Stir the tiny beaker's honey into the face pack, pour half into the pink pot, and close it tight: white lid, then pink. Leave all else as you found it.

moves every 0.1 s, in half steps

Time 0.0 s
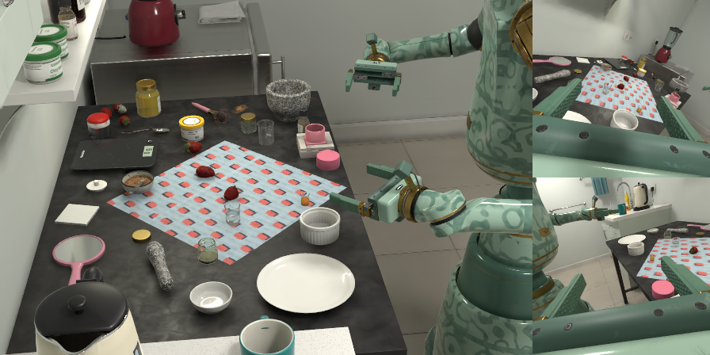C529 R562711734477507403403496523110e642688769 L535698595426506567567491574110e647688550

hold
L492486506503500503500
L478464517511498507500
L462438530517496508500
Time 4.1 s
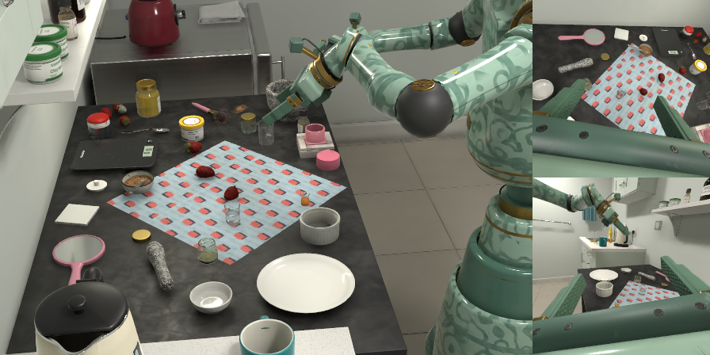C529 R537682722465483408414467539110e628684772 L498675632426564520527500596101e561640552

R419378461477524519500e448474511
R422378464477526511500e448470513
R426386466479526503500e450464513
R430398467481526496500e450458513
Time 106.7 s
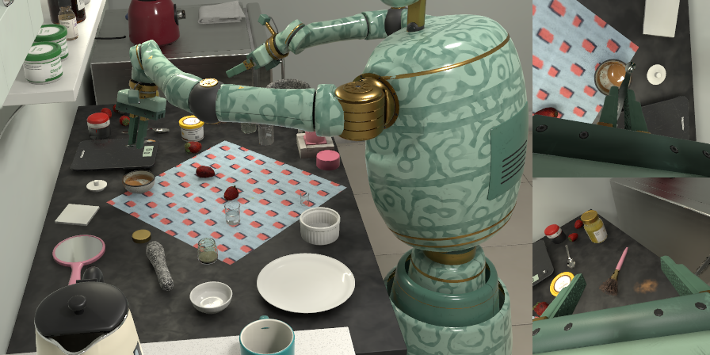C529 R474714791424552540546499589110e586684785 L414725692481596481407489535011e466674642

L509518504509470486500
L509518504509474488500
L509514504507478489500
L507512504507480489500
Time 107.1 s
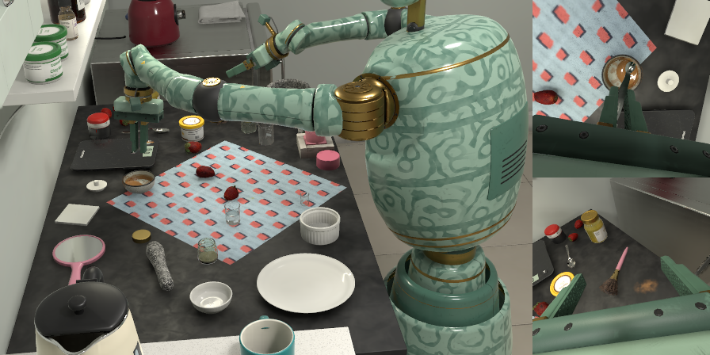C529 R474714791424552540546499589110e586684785 L416729693494599484401497517011e467676647

L505510503506482491500
L503506503503488495500
hold
hold
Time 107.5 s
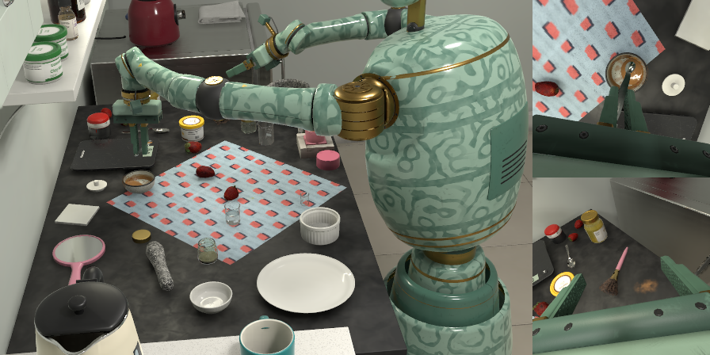C529 R474714791424552540546499589110e586684785 L416730694499599486400500510011e469676650

L500498498500500500500
hold
hold
hold
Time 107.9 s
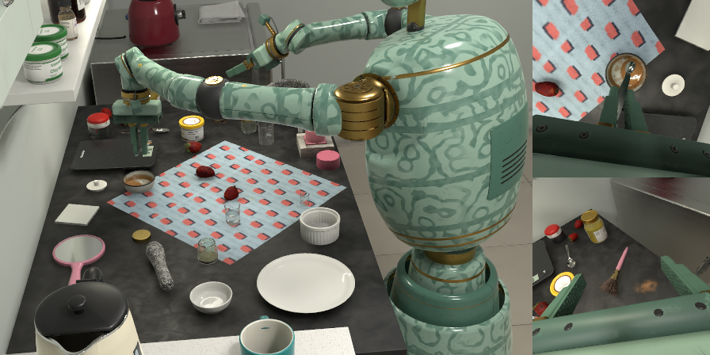C529 R474714791424552540546499589110e586684785 L416730694499599486400500509011e469676650

hold
hold
L502500500
hold
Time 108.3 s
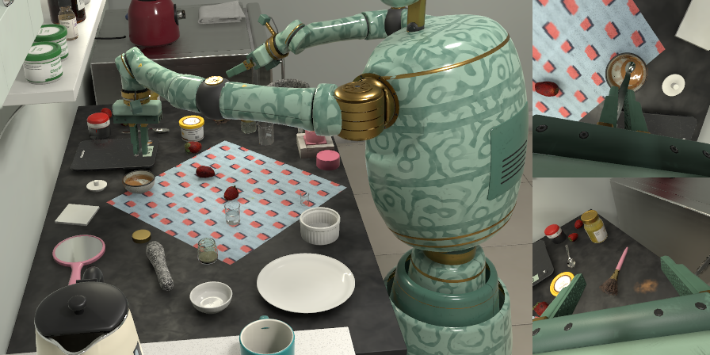C529 R474714791424552540546499589110e586684785 L416730694499599486400500509011e469676650

hold
L500498500
hold
L500500490
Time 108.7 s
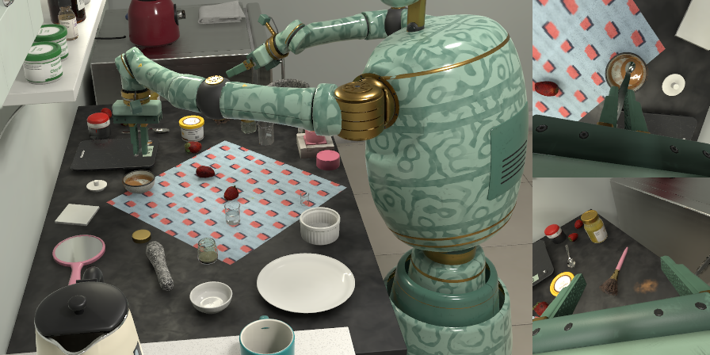C529 R474714791424552540546499589110e586684785 L416730694499599486400500510011e469676651

L499508469
L498514448
L497516440
L497516440
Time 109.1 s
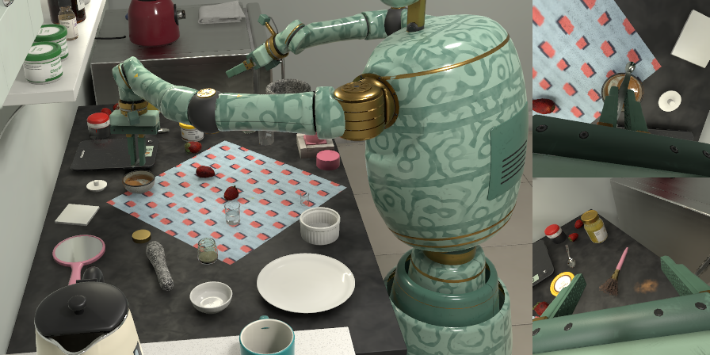C529 R474714791424552540546499589110e586684785 L415733683498599486400499510011e465678639

L497518440
L497522450
L497530467
L500534484
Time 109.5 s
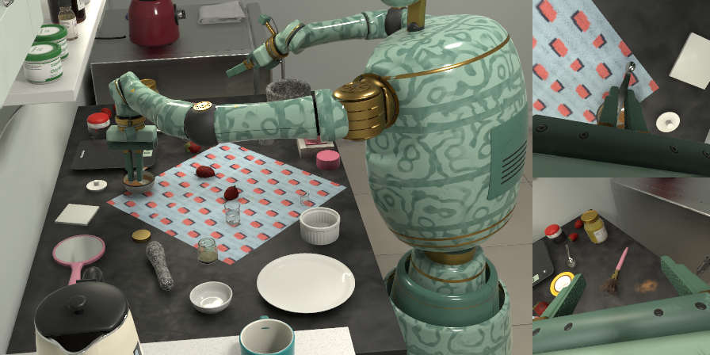C529 R474714791424552540546499589110e587684785 L415739674499599486400500509011e464681629

L501532496
L502526500
L502520502
L502514502
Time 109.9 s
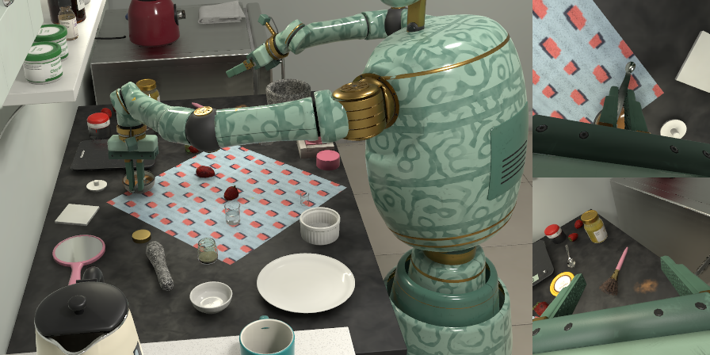C529 R474714791424552540546499589110e586684785 L415745674499599486400500509011e464684629

hold
hold
hold
hold
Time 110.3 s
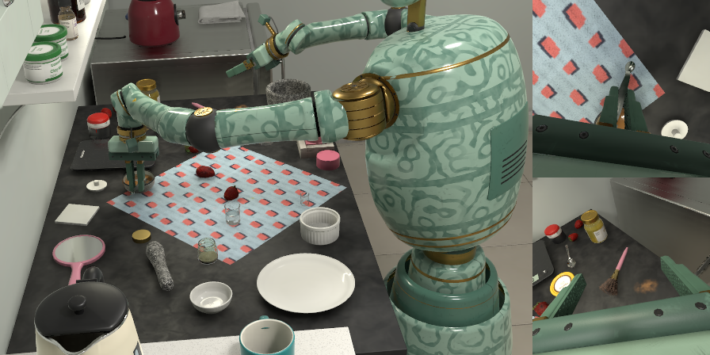C529 R474714791424552540546499589110e586684785 L415745675499599486400500509011e464685629

hold
L500498498500500500526
hold
hold
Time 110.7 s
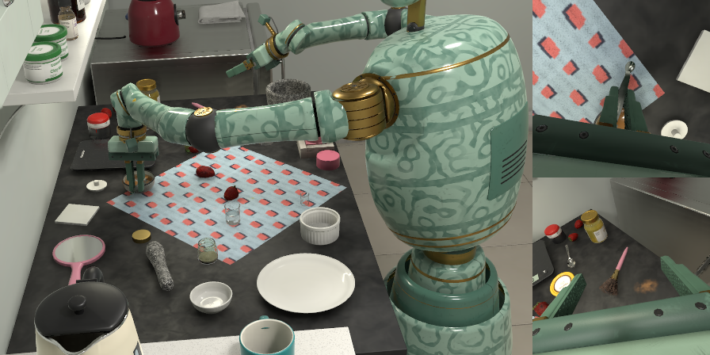C529 R474714791424552540546499589110e586684785 L415745674499599486400500509011e464685629

hold
hold
hold
L502496500
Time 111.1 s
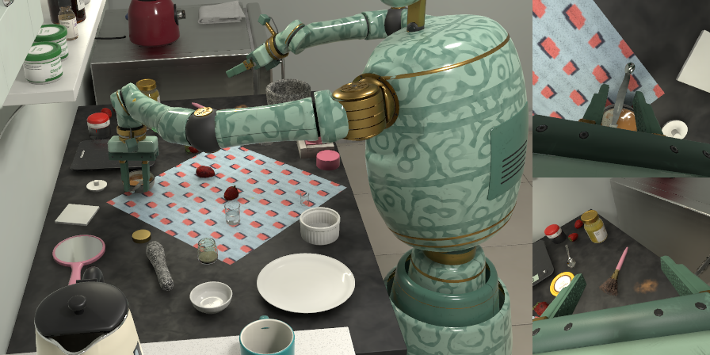C529 R474714791424552540546499589110e586684785 L415745674499599486400500509037e464685629

L502476502e498482502
L499454506500504500500
L492450508496518507500
L485462511493536513500
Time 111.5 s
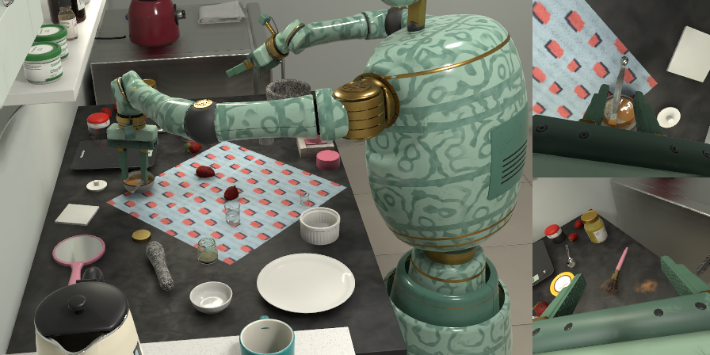C529 R474714791424552540546499589110e586684785 L413737676494599485402497518037e464681629

L479476512490548516500
L475486511487554520500
L475494511487554520500
L475496513489554520500
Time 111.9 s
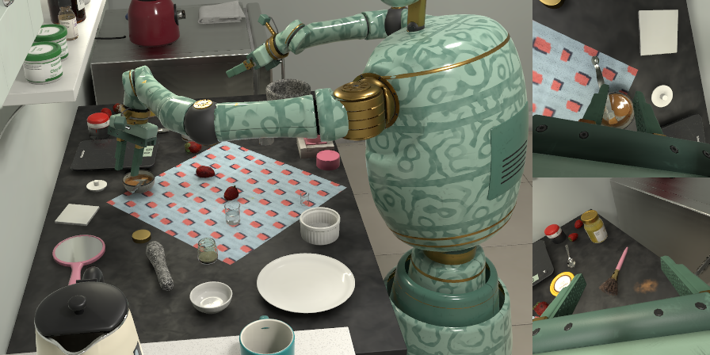C529 R474714791424552540546499589110e586684785 L408735679474595483417488555037e464680629

L474498515489556520500
L474498515489554520500
L476500515489554520500
L476502515489556520497
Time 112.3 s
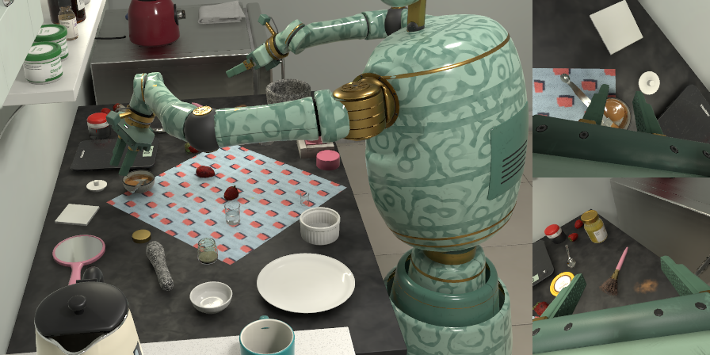C529 R474714791424552540546499589110e586684785 L403735682455589490449484584036e464683626

L476500515489556522500
L478500515489554520500e500502471
L480500516489552520500
L480500516492550519500
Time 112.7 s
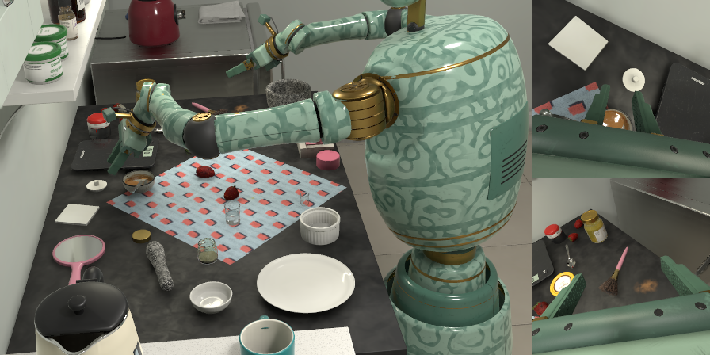C529 R474714791424552540546499589110e586684785 L398735686441580503487486598034e464684620

L482502514492546517500
L485500513493542515500
L487500511493540515500
L487500511493536515500
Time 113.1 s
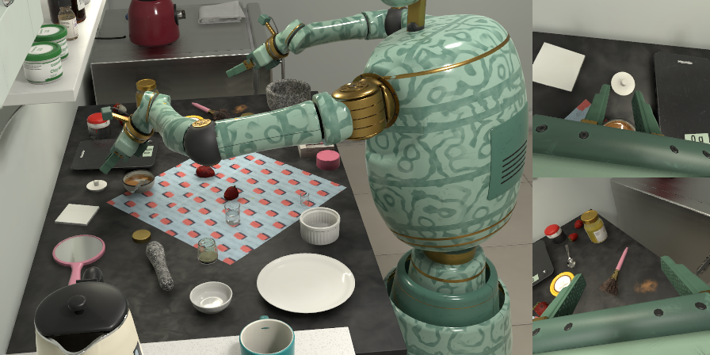C529 R474714791424552540546499589110e587684785 L394735689435574518519493598034e465685616

L490500510495532511500
L490498508496528509500
L492498506496524509500
L494500507496520509500
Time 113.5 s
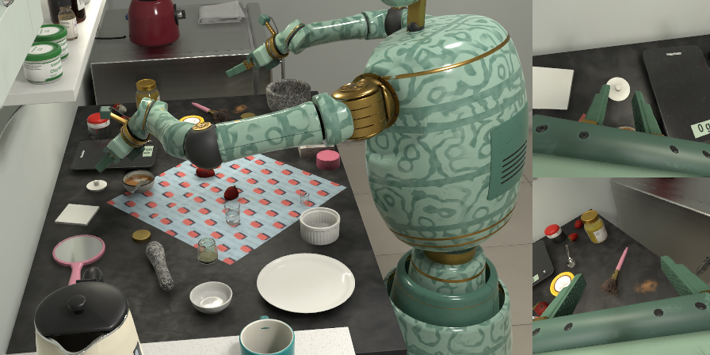C529 R474714791424552540546499589110e586684785 L392735691434570528538499592034e465686614

L497500503499512506500
hold
L500498500500502500500
hold
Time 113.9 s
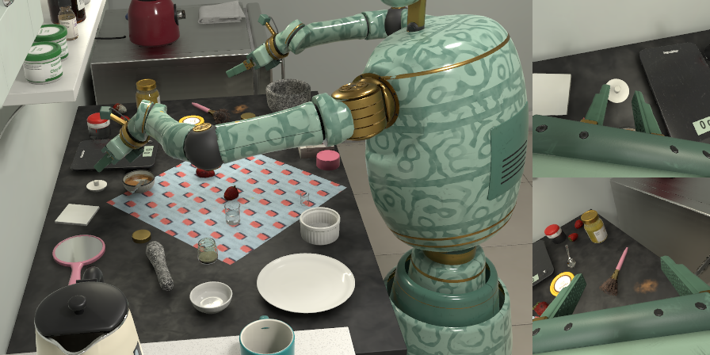C529 R474714791424552540546499589110e586684785 L392736691435569530542500591034e465686613

L502498500
L500500500
L492514500
L483532504
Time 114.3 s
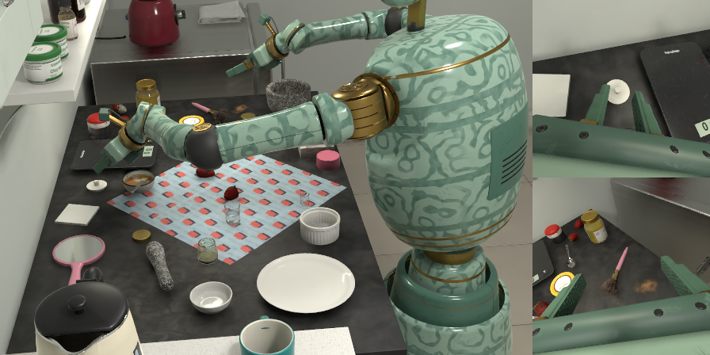C529 R474714791424552540546499589110e586684785 L391738691435569530542500591034e465687614

L478540507
L478538507500498500500
L482532506
L487526505
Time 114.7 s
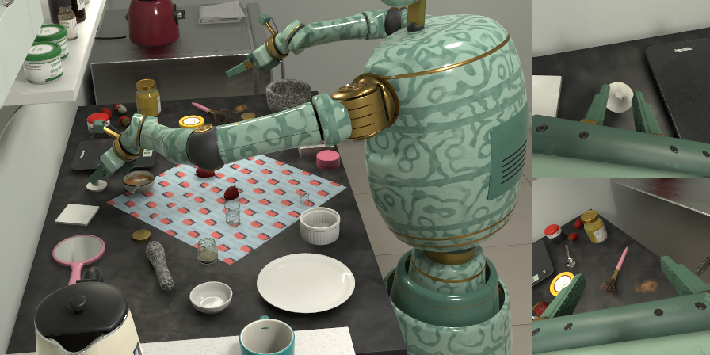C529 R474714791424552540546499589110e586684785 L386746693435570530541500591034e465691620

L489522504
L491518504
L495510503
hold
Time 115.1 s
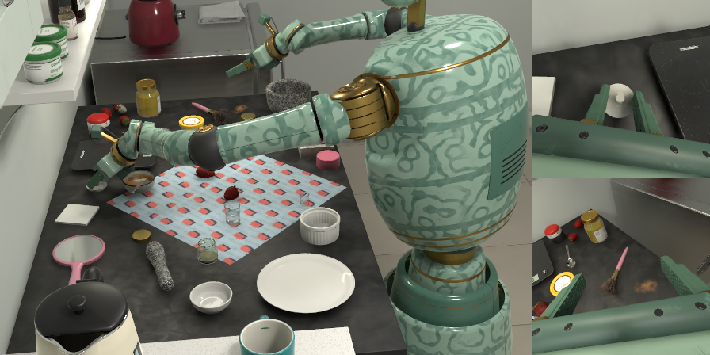C529 R474714791424552540546499589110e586684785 L384749694435570530541500591034e466693624

hold
hold
hold
L500498498500500500473
